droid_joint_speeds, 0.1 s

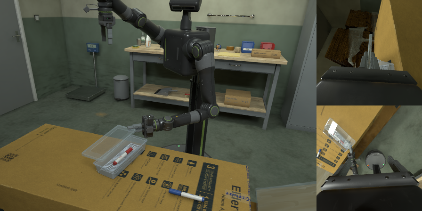R joints 119 -10 7 28 -115 36, 592 108 1242, 0 0 -100, 0 -100 0, 110. L joints -7 14 96 -65 6 -11, 552 306 821, 100 -10 0, 0 -1 -100, 8. Torso joints 688. Camera 891 1291 1388, -42 -82 -39, -90 44 2

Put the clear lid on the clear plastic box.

[0.00, 0.00, 0.00, 0.00, 0.00, 0.00, 0.00, -0.23, 0.60, 0.04, 1.68, 0.18, -1.09, 1.00, 0.000]
